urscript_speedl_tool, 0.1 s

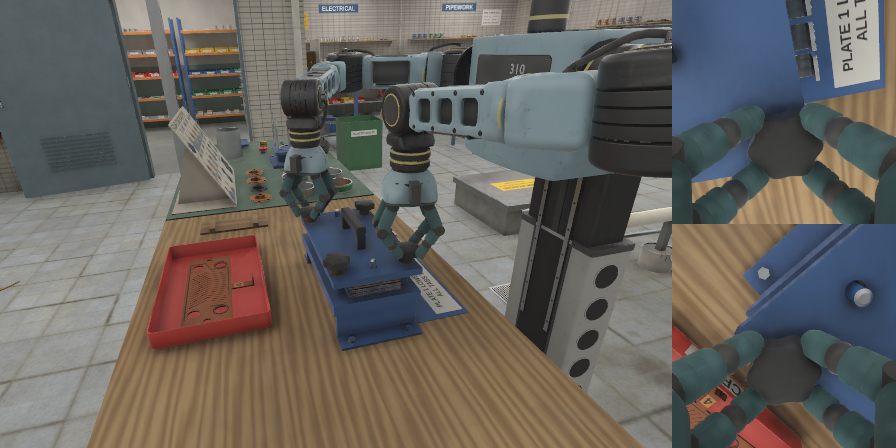R -64 302 749, 0 100 0, 91 0 -41, 19, tips 18 -18 130, 19 17 130, -19 19 130, -19 -18 130. L 107 301 570, 1 100 0, 100 0 5, 18, tips 21 16 129, 19 -18 130, -19 -16 129, -19 19 130. Base. Camera 1291, -1 41 91, 100 3 0

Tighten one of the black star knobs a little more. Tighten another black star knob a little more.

speedl(in_tool([0.000, 0.000, 0.000, 0.00, 0.00, 0.00]), a=5) # right
rq_move(247) # right
set_thumb([0.003, -0.036, 0.008]) # right
set_index([0.000, 0.058, 0.034]) # right
set_middle([0.000, 0.059, 0.030]) # right
set_ring([0.000, -0.049, 0.033]) # right
speedl(in_tool([0.000, 0.000, 0.000, 0.00, 0.00, 0.00]), a=5) # left
rq_move(248) # left
set_thumb([0.016, 0.035, 0.017]) # left
set_index([0.000, -0.060, 0.050]) # left
set_middle([0.000, -0.050, 0.040]) # left
set_ring([0.000, 0.070, 0.050]) # left
set_base([0.000, 0.000, 0.00])
